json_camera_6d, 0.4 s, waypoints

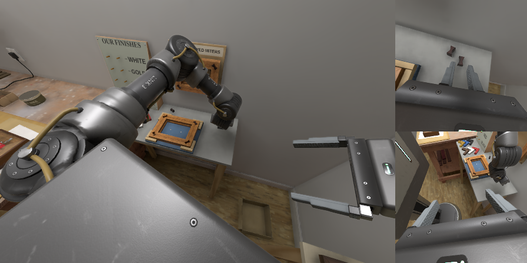R 216 78 279, -70 9 71, 37 -81 46, 110. L 139 -61 760, 16 -5 99, 97 19 -15, 28. Camera 610, 0 -62 -78
{"right": {"position": [0.216, 0.078, 0.279], "rotation": [-0.614, -0.585, -0.529, 0.367, -0.806, 0.465], "gripper": 0.110}, "left": {"position": [0.139, -0.061, 0.760], "rotation": [0.180, -0.981, -0.076, 0.970, 0.190, -0.151], "gripper": 0.028}}

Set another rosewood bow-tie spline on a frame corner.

{"right": {"position": [0.216, 0.078, 0.279], "rotation": [-0.614, -0.585, -0.529, 0.367, -0.806, 0.465], "gripper": 0.110}, "left": {"position": [0.146, -0.062, 0.802], "rotation": [0.193, -0.978, -0.077, 0.966, 0.203, -0.161], "gripper": 0.028}}
